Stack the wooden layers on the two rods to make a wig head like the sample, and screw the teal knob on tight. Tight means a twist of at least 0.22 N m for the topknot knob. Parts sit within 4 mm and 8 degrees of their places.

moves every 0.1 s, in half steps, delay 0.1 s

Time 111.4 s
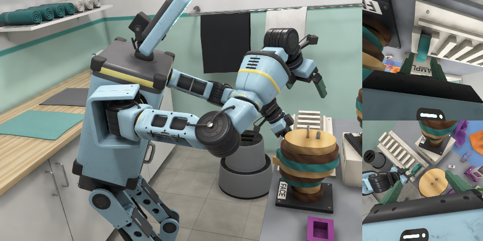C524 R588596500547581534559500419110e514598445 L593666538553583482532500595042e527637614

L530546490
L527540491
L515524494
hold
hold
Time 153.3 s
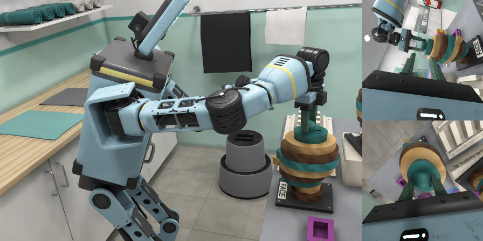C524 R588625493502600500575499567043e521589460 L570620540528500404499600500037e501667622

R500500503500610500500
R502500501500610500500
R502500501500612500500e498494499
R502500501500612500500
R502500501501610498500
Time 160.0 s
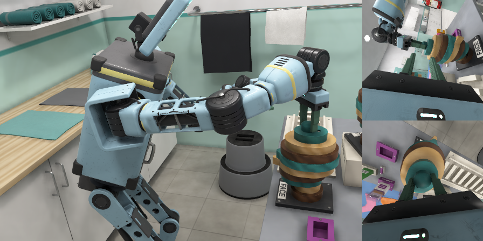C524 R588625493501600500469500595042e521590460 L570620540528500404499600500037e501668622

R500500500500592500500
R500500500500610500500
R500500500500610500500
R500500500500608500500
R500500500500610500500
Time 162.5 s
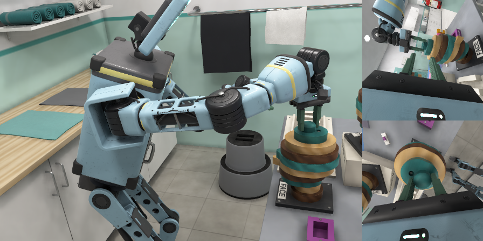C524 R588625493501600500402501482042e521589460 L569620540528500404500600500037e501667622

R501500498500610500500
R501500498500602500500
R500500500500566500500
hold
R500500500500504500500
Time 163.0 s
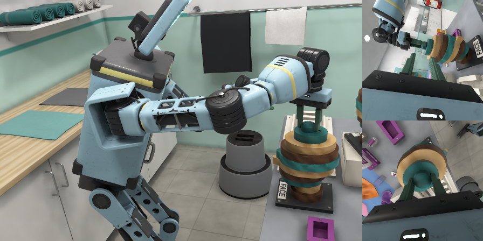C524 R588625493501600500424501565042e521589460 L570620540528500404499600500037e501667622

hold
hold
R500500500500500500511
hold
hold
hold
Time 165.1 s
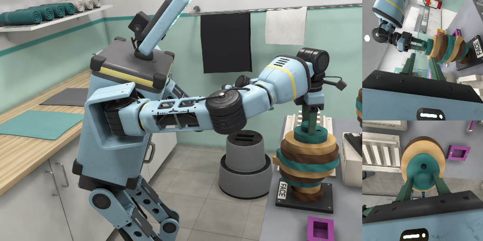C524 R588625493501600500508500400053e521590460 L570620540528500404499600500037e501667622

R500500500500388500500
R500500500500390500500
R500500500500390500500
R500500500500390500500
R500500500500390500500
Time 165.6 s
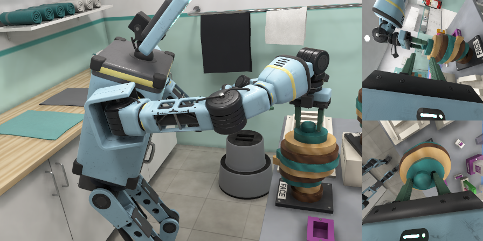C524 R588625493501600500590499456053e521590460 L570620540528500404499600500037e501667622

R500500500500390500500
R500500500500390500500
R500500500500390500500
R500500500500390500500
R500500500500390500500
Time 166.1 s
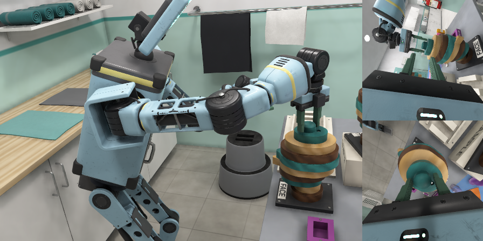C524 R588625493501600501589499545053e521590459 L570620540528500404499600500037e501667622

R500500500498390499500
R500500500498388499500
R501500498499390502500
R501500498499398502500
R500500500500434500500
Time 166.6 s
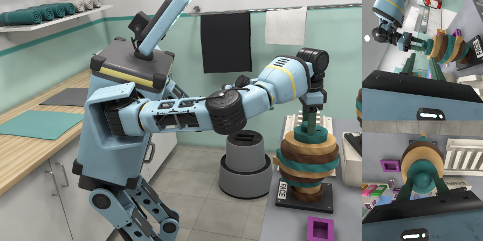C524 R588625493501600500498500600053e521590460 L569620540528500404499600500037e501667622

hold
R500500500500496500500
R500500500500500500479
hold
hold
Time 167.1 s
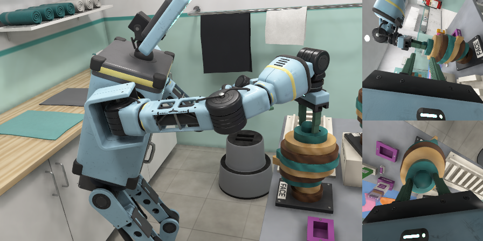C524 R588625493501600500469500595051e521590460 L570620540528500404499600500037e501667622

R500500500
hold
hold
R500500500500546500500
R500500500500592500500
R500500500500610500500
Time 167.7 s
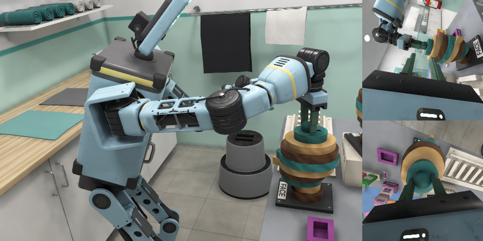C524 R588625493501600500491500600042e521590460 L570620540528500404499600500037e501667622

R500500500500610500500
R500500500500610500500
R500500500500612500500
R500500500500610500500
R502500501500610500500e497494500
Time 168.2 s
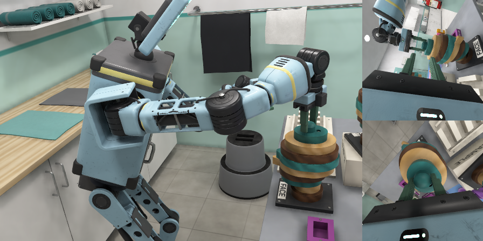C524 R588625493501600500581499559042e521590460 L570620540528500404499600500037e501667622

R502500501500612500500
R502500501500610500500
R502500501500610500500
R502500501500610500500
R502500501501612498500
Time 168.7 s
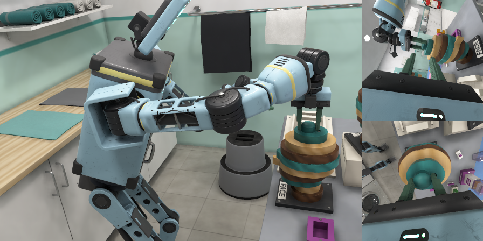C524 R588625493501600500593499462042e521589460 L569620540528500404499600500037e501667622

R502500501501606498500
R502500501500472500500
hold
hold
hold
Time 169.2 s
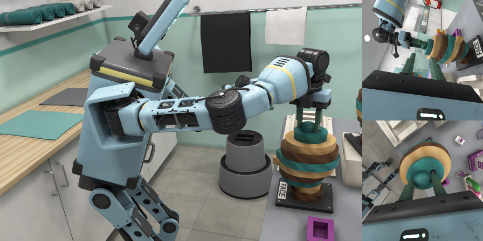C524 R588625493501600500583499444042e521589460 L569620540528500404499600500037e501667622

hold
R502500501500504500500
R502500501500512500500
R502500501500518500500
R502500501500520500500
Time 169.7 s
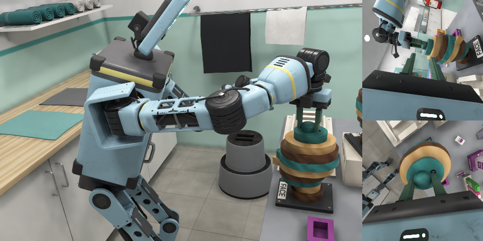C524 R588625493501600500580499440042e521589460 L569620540528500404499600500037e501667622

R502500501500514500500
hold
hold
R502500501500502500528
hold
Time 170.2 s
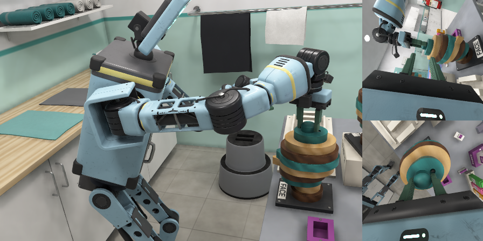C524 R588625493501600500576499435042e521589460 L569620540528500404499600500037e501667622

hold
hold
R498494499
R498468499
R496440499e495460509
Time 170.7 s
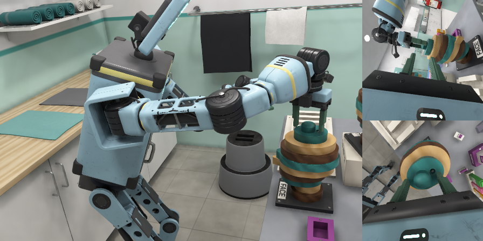C524 R588624493501600500575499434070e521589460 L570620540528500404499600500037e501667622

R476426499e483436492
R453426499e472434471
R442442496e467442462
R447462497e467452464
R468476498e476466479 Le500496500
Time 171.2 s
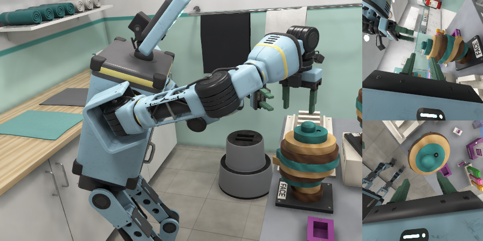C524 R578607492501600500575499434070e516576456 L569620540528500404500600500037e501668622

R488500499e493494492
hold
hold
hold
hold
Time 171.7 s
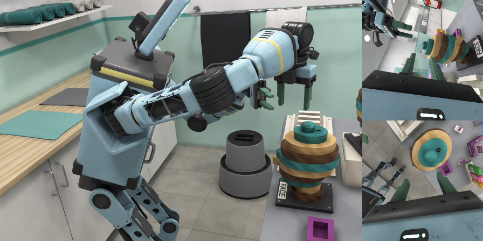C524 R575605492501600501575500434070e513571453 L570620540528500404500600500037e501667622

hold
hold
hold
hold
hold
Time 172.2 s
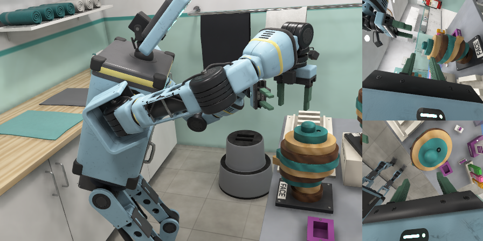C524 R575605492501600501575500434070e513571453 L570620540528500404499600500037e501668622

hold
hold
hold
hold
hold
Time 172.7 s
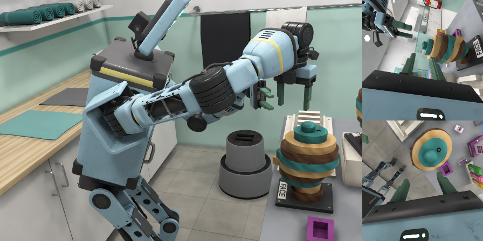C524 R575605492501600501575500434070e513571453 L570620540528500404499600500037e501668622

done
